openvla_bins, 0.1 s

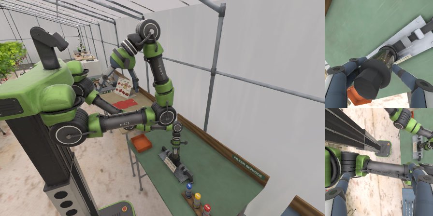R -172 -80 586, -28 81 51, 82 -7 56, 126, tips 0 -75 146, 12 74 147, -12 74 147. L 113 337 1194, 8 67 74, -18 74 -65, 53, tips 0 36 144, 12 -33 146, -12 -35 146. Base. Camera 1051, -3 -87 -49

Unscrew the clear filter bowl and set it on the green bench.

128 128 128 128 128 128 255 128 128 128 128 128 128 128 128 128 128 128 128 128 89 105 78 128 128 128 128 128 128 128 128 128 128 128 128
